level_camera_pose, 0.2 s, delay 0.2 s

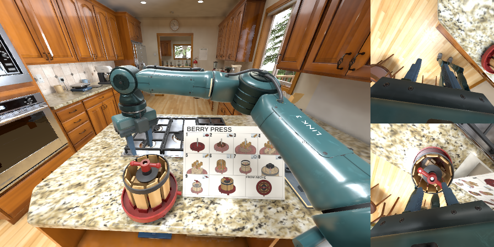R -141 258 317, 0 100 1, 72 0 69, 46. L -512 253 106, -1 100 -2, 89 2 45, 52. Base. Camera 523, 0 48 88, 100 0 0
R465565329500600501572500569046 L372563276499600498589502545052 B500500500

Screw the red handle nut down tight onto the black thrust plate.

R465563329500600501572500570046 L372563277
